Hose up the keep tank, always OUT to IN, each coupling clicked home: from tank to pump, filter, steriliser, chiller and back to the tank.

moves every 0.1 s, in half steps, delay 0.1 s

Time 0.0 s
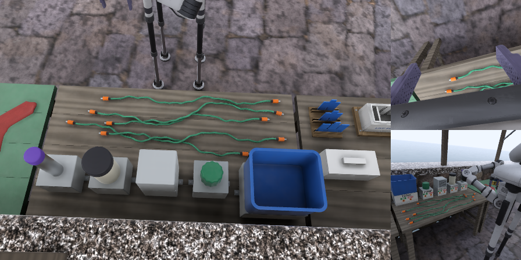C567 R411751506501600500600499490110e492720478

hold
B503499502
B512497508
B524494517
B536492526
B546489533
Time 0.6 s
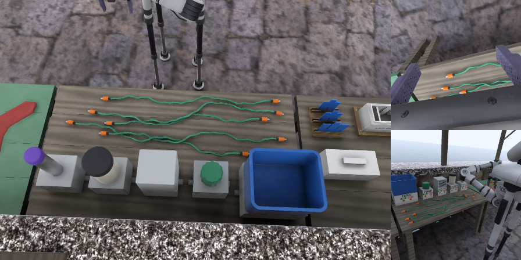C567 R412750498500600500600499494110e494720474

B554487538
B560486542
B564486545
B565486546
B564486546
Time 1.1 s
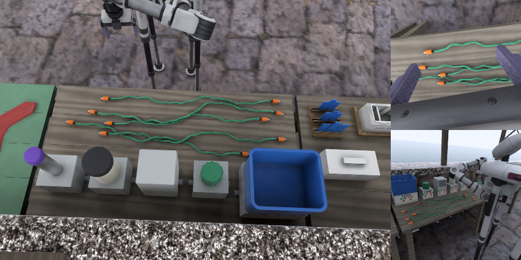C567 R422751460501600500600499509110e506720451

B561487544
B556488540
B548489534
B539491528
B528493520
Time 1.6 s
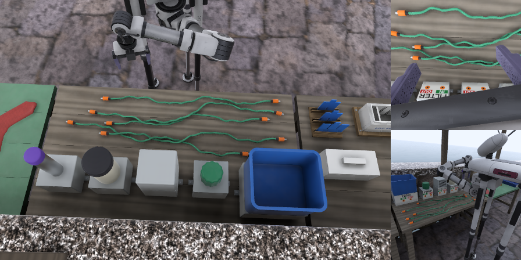C567 R438751425500600501597500523110e522720427

B516496512
hold
hold
hold
hold
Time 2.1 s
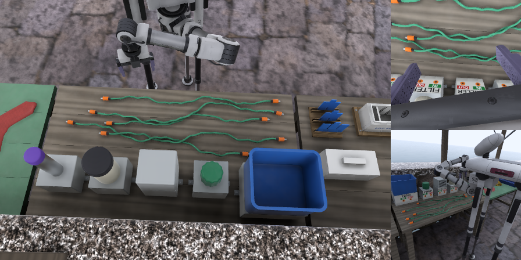C567 R441750419500600500597500526110e527720422

hold
hold
hold
hold
R499502503503498501500
R495504509506494504500
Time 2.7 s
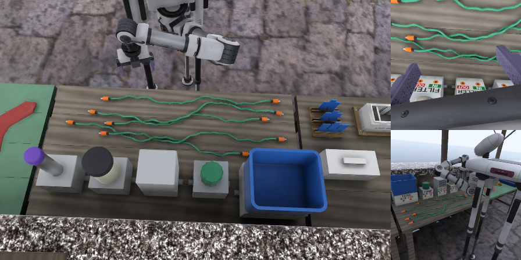C567 R441751419500600500597499526110e527720422

R491506515510488509500e510500509
R485506521514482514500e518496517
R479506528519476516500e521496520
R475504534525468520500e524502521
R470502538532462521500e527502524
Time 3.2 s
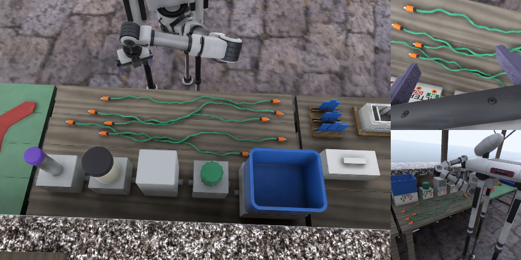C567 R438752424489599512591505541110e530720424

R465494540538456525500e532500530
R458486539544448528500e534500536
R453476534550440527500e536500540
R450464525559432528500e537502543
R448450510566426529500e539502549
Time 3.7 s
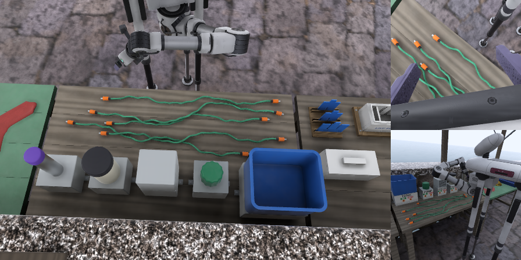C567 R427749434456583536561498579110e538719433

R451440492572422529500e539502553
R457432468579416530500e536502557
R466428443586412530500e538502560
R480428415591410532500e535500564
R503434391594408535500e532502567
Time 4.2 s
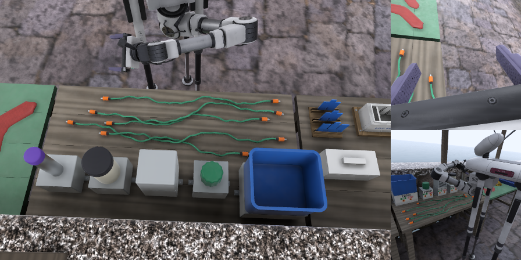C567 R416732427413540528501443582110e548719447

R531446369598408538500e531504570
R559462353599408542500
R589486347600406544500
R616510351599406548500
R641534365594408550500
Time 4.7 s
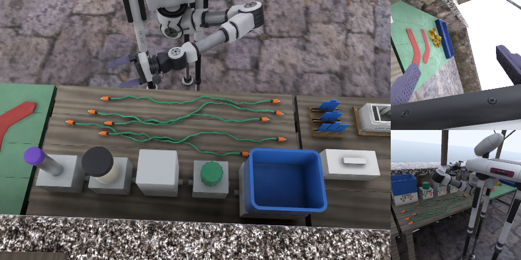C567 R429722390407507465494400495110e555719465

R663560386590408552500
R675578411584408552500
R679594442578410553500
R677604473572414550500
R669608502565416547500e497494562
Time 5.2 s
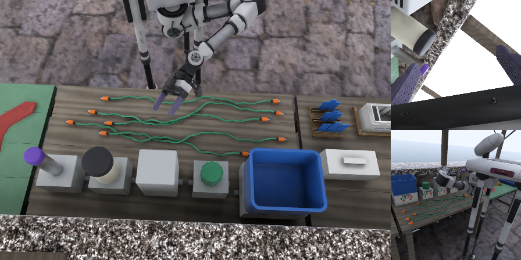C567 R472741366454523414564441450110e558720483

R653606526558420541500
R635600546552426537500
R617594558545432531500
R596582567539438527500
R578570565535446522500
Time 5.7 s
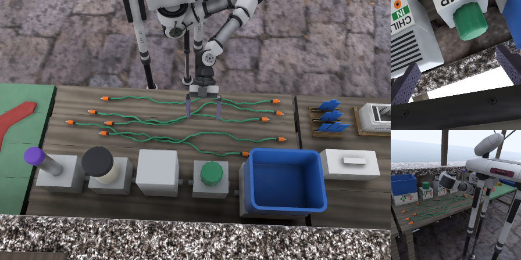C567 R509768375500558419599488491110e557719498

R561556559529456518500
R545542551522466512500
R529530540516474508500
R517520526510484504500
R507510512505492502500
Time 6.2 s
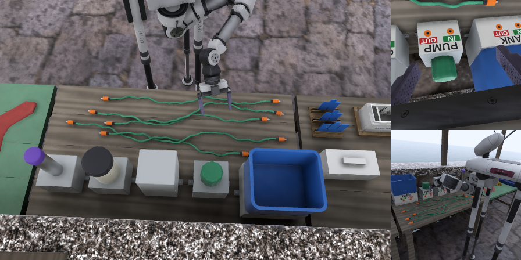C567 R522780389516575436597500524110e556718504

hold
hold
R501500497500500500460
R510510492500492500460e515526483
R517522484503482501460e528550463
R526534474503474501460e532566441
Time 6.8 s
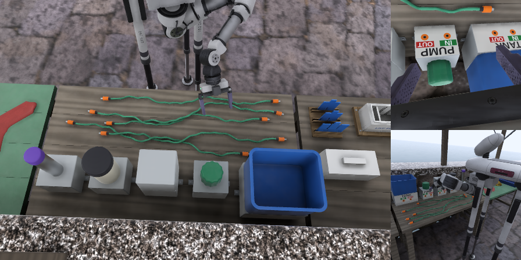C567 R524781389518576438596500528105e557720503

R534544467505466502460e527556429
R536548466505462502461
R537548468505462502500
R535546469505462502500
R535548469504462505500
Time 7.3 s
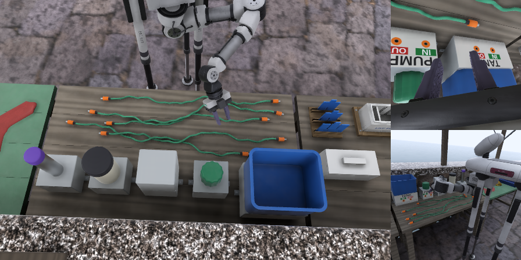C567 R532793381533579449584500555037e562732486

R535548469504462505500e496518432
R535546469504462505500
R535546469503462503500
R534548467504462505500
R532548467504462505500
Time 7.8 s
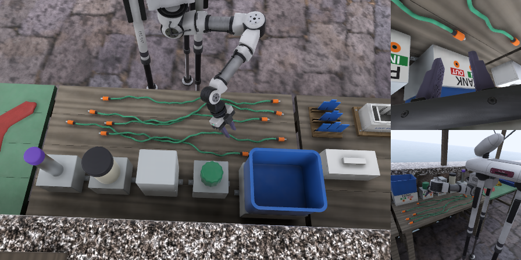C567 R541805373545583466560500580037e562738468

R532546467502462506500
R532546467502462506500e487534447
R530544468502464504500e483526447
R524536475502472504500
R517526482500480504500
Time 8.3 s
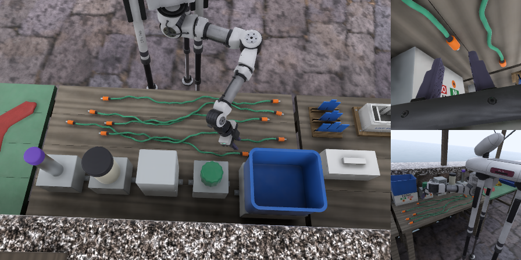C567 R550818364549586486528500596037e558747453

R509510490
hold
R500500500499500498500
hold
R500500500500500500500
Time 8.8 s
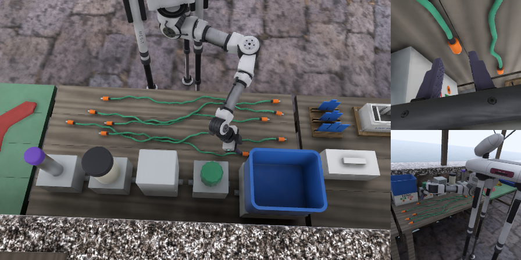C567 R552821361549587490519500598037e557750449

R502502499
R509518496500502500500
R519536494500504500500
R526546494500506500500
R526548496500506500500
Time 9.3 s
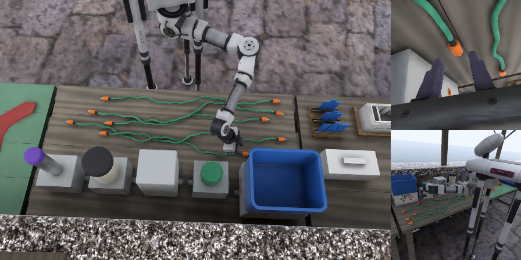C567 R554825360549587490521500598037e557753449

R522542495e499518498
R518534497500502500500
R516528496
R514524497
R508516499
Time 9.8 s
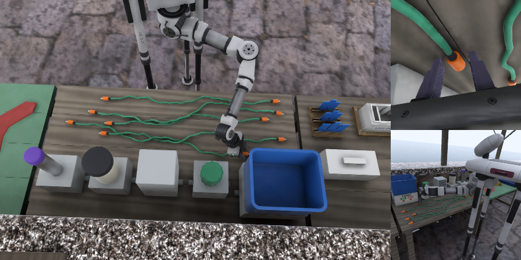C567 R559835359549587488524500597037e557758449

hold
R504508500500500500463
hold
hold
hold
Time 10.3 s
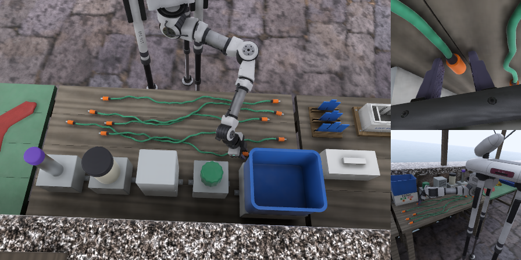C567 R560836359548587488524500597035e557759449

hold
R503508501
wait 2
R503486501
R503464501
R504444505500506500500e508464514
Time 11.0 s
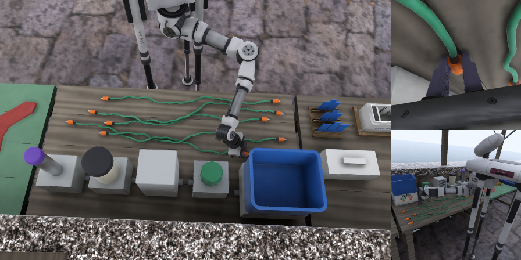C567 R560836359548587488524500597018e557759450

R505440511500512500500e511458528
R510452520500522500500e516460543
R515470526500530500500
R517480521500534500500
R517484510500536500500
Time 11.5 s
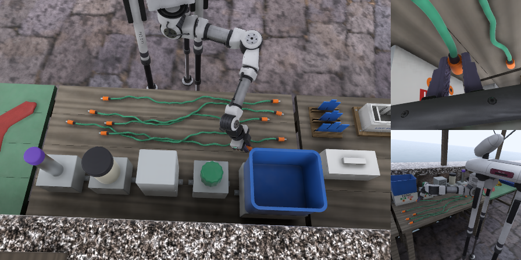C567 R563823363546587481538500592018e560750459

R517492500500538500500
R519494494500538500500e508494529
R517496493500536500500e506494526
R515496494500536500500e505492528
R516500496500536500500
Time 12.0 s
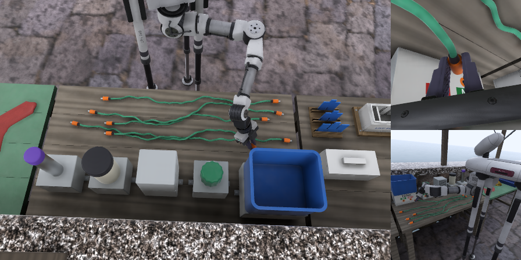C567 R567820363537586466567500575018e563747469

R516498498500536500500
R514500498500538500500
R514502498500538500500
R514504498500536500500
R515506500500536500500e502508516
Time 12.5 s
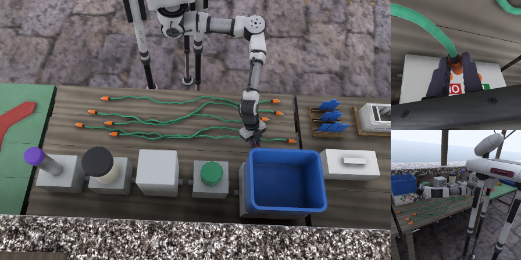C567 R571820362524586456588500548018e564749476

R515508500500538500500e502506514
R513508501502538499500
R513512501502538499500
R513514499500536500500
R512516493500532500500
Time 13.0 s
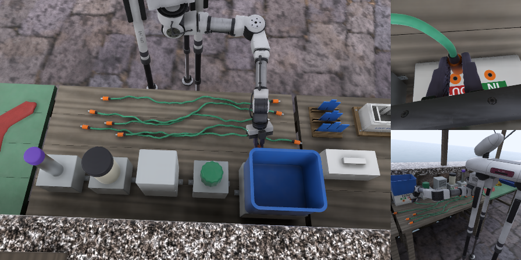C567 R575823362508587451599500516018e565752480

R508518484500526500500
R504520472500518500500
R502518469
R500510478
R501504491
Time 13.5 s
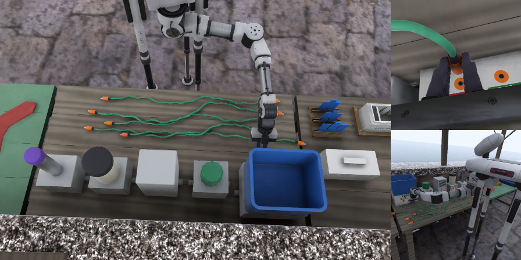C567 R576827357498586450600501497018e564760475

hold
hold
hold
hold
R493494483e498490484
R487490469
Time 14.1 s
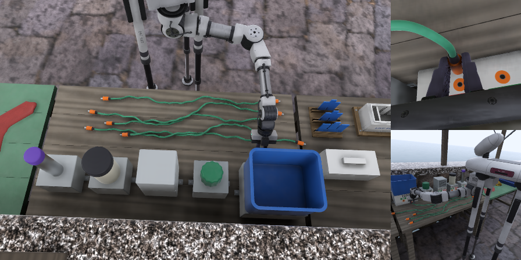C567 R577828356498586450600500497018e564760474

R488490460
R494494464
R498498473
R500500483
R500500489
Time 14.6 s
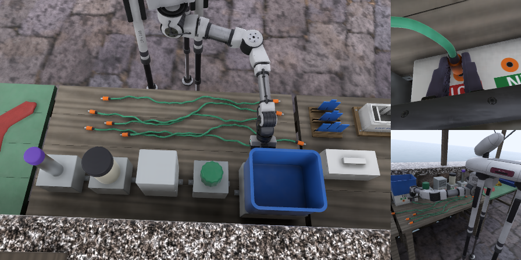C567 R574826347498587450600500497018e562759465

R499500492
R501500491
R500500489
R498500486
R498500484
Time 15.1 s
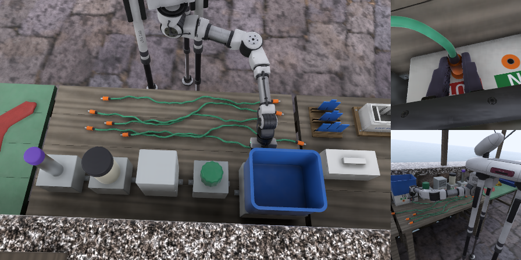C567 R574826345498587450600500497018e562760463

R498500479497500499500
R499500477
R499500470
R498500468
R498500473
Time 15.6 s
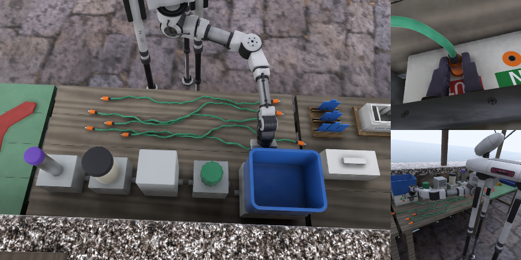C567 R574826343498587451600500497018e561760460

R498500475494500500500
Re497498488
hold
R498500473
R498500475
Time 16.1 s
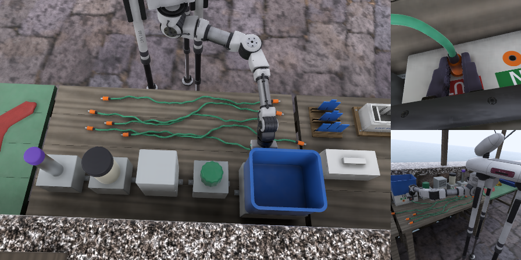C567 R574826343498588452600500497018e560760459

R499500481
R497500488
R498500496
R499500503496500500500
hold
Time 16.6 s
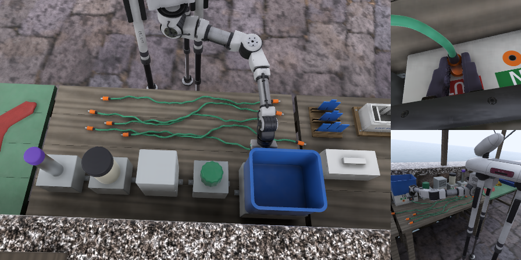C567 R574826343498586450600500497018e561760460

hold
R497500503500500500516
hold
hold
hold
hold
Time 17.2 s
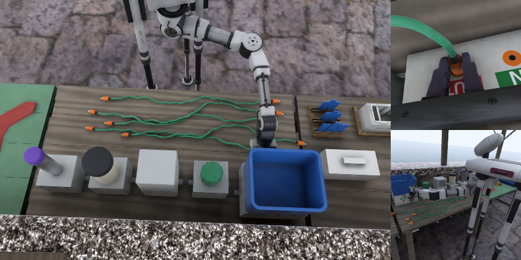C567 R574826343499586449600500497025e561760461

hold
R501496502
R501480513
R497464525
R482456535500504500500
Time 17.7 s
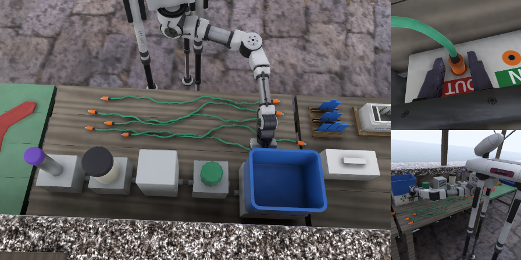C567 R574825344498586449600500497034e562759463

R460456536500510500500e510468541
R431462532500518500500e507468538
R404472528501524502500e505478528
R390480527503526501500e503482523
R388480526500528500500e502484514
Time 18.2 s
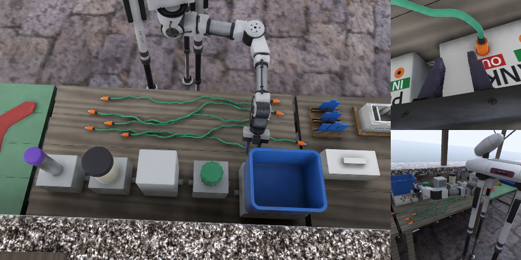C567 R561814353493586450599500485034e564752473

R387484525500528500500e501486513
R387484520501528502500e499490498
R385486519501528502500e498494490
R385488519500528500500e498490490
R385490519500528500500e497492482
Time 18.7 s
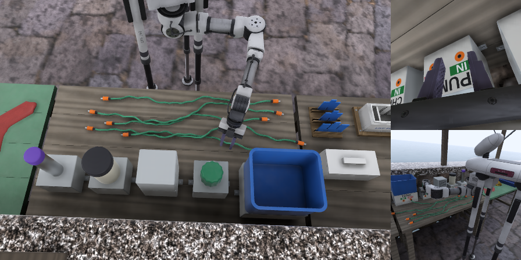C567 R531810360481586453592500461034e564748475

R386490518501528502500e496498474
R386492518501528502500e493494468
R387496520500528500500
R385496521500528500500
R385496519500528500500e489498453
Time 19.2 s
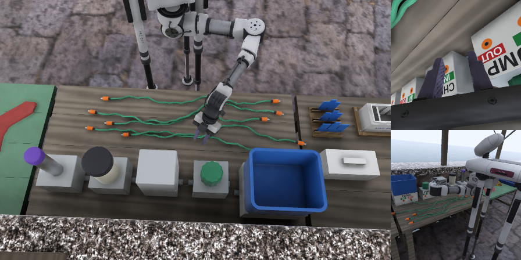C567 R501808365470586460580500439034e563746468

R385500521501528502500e484496444
R387502520501528502500e480498439
R387502520500528500500
R387504520500528500500
R385504521500528500500e465506426
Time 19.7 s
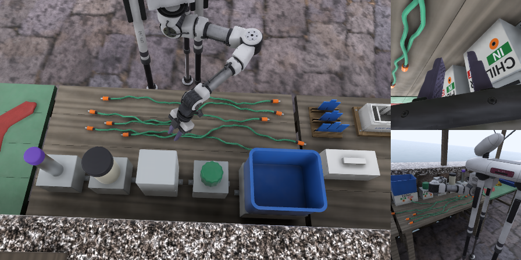C567 R471807371461586469562500421034e558746453

R385506521500526500500e460502423
R388508522500526500500e453504422
R388512522501528502500e447506422
R389512519500528500500
R389512519500528500500
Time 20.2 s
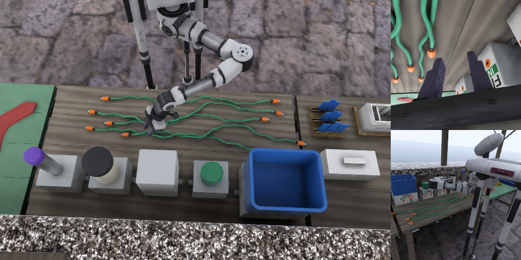C567 R441809377454587480540500408034e547747433

R388514522500526500500
R390516521500526500500e424512430
R390518521500528500500e419512434
R390520521500528500500e414520438
R391520523501526502500e410524444
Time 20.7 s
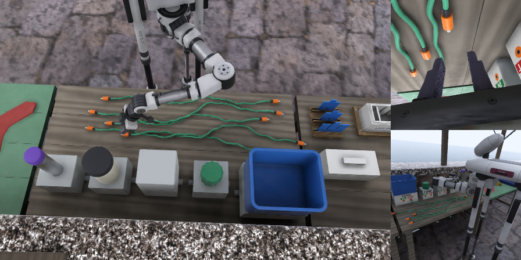C567 R411813383451587492516500401034e527751413

R392522522501526502500e404520450
R394526520500526500500e400524456
R397524518498526501500e406524465
R416522517498520501500e421524476
R443518513500514500500e442514485
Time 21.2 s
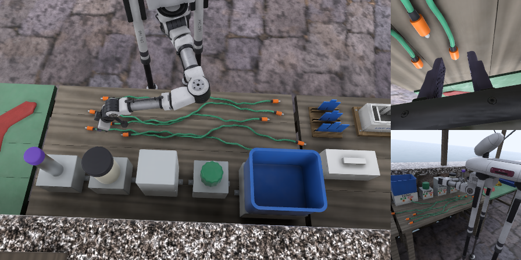C567 R383820389450587505491500400034e501757400

R470508506e474506493
hold
hold
hold
R492518501
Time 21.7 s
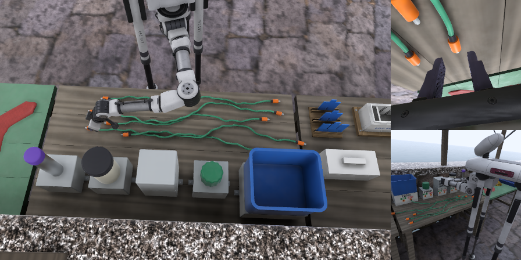C567 R375822391451587508485500401034e493759398

R484536502
R480544504
R481542501498498501500
R482538503e482514499
R484532502500498500500
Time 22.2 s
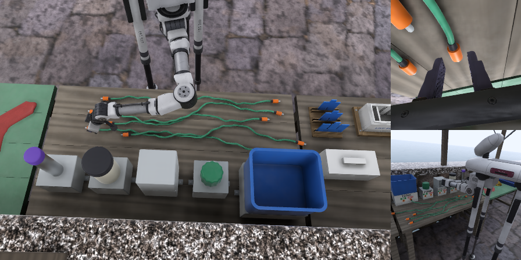C567 R371830392451587507485500401034e489764398

R486526502
R488524503
R494514500
hold
R496508502500500500466
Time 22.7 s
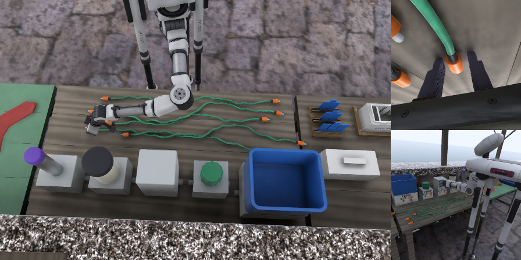C567 R368836392450587507486500401034e486767398

hold
hold
hold
hold
hold
hold
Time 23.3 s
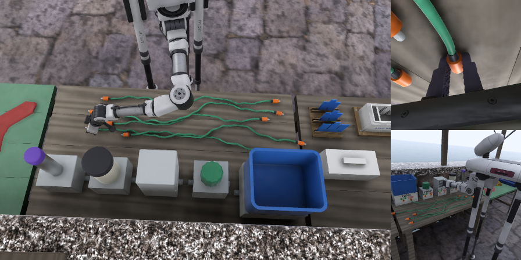C567 R368836392451587508486501401018e486767398

hold
R497484497
R498462496
R507442495498498501500e512462497
R519434492500494500500e523454499
R543432484500488500500
R566436475500480500500
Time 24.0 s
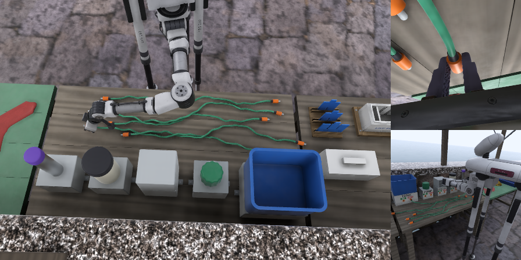C567 R370825391450587506488500401018e488760398

R582440469500476500500
R591446469502472499500e584458526
R596452470502472499500e589460533
R597456469500472500500e582464538
R600458470500470500500e583466544
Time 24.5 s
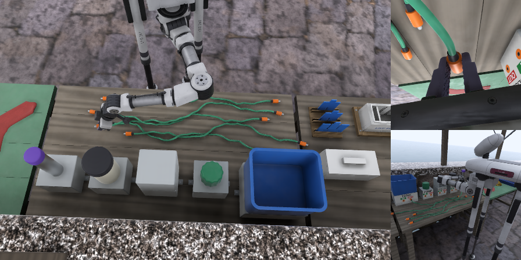C567 R391810384450587495511500401018e509750403

R602464474500468500500e581472549
R603468473500468500500e578472554
R606472474500470500500e576474560
R608476478502470499500
R610480479502468499500
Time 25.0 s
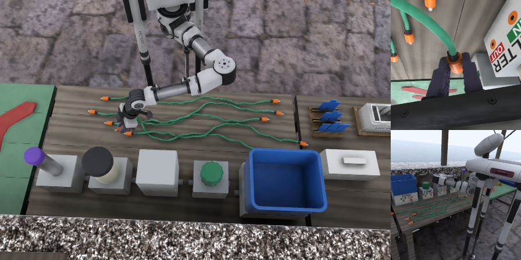C567 R418801376453586481538500408018e531742417

R610486479499466498500e562486568
R611490481499466498500e557484570
R612496483500468500500e554488573
R612502484500468500500e550494575
R613508486500466500500e545498574
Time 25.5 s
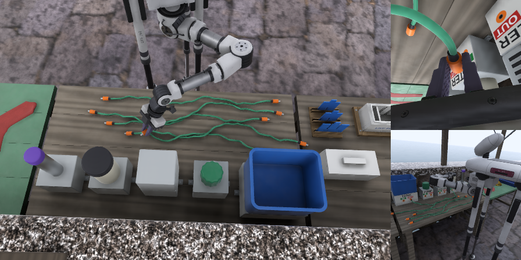C567 R447797370461586468564500423018e548739436

R614512488502466499500e540500572
R612518489502468499500e534502568
R611522491499468498500e528506564
R611526491499468498500e525510561
R609532492500468500500e521512556
